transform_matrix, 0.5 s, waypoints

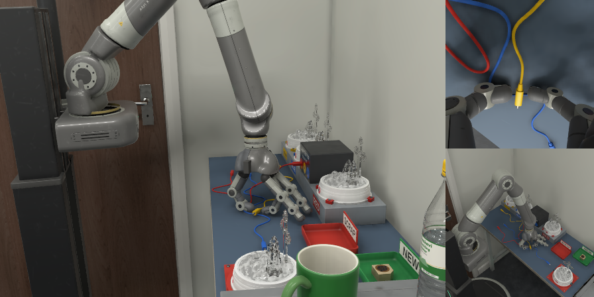R 458 -196 803, -1 -10 -99, 79 -61 5, 21, tips 0 -23 157, 30 125 156, 0 21 160, -30 125 157. Camera 190 -1255 1303, 16 95 -28, 98 -18 -4
matrix: 0.613 0.790 -0.014 0.458 0.785 -0.611 -0.102 -0.196 -0.090 0.052 -0.995 0.803; gripper: 0.021; thumb: 0.000 -0.023 0.157; index: 0.030 0.125 0.156; middle: 0.000 0.021 0.160; ring: -0.030 0.125 0.157

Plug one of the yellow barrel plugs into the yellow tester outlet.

matrix: 0.613 0.790 -0.011 0.458 0.785 -0.611 -0.106 -0.196 -0.090 0.056 -0.994 0.802; gripper: 0.007; thumb: 0.000 -0.018 0.158; middle: 0.000 0.012 0.160
